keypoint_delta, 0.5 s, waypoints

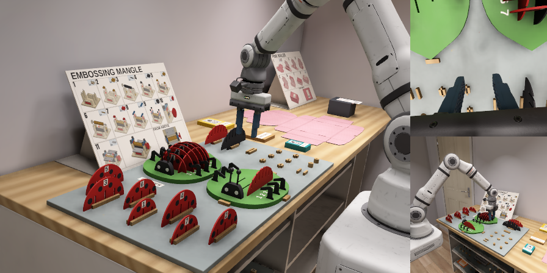R 157 343 1253, 1 100 -1, -84 1 54, 39. Base. Camera 459, 3 28 96, 100 -10 0

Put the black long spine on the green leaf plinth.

R474510668499500502499500502 B500500500
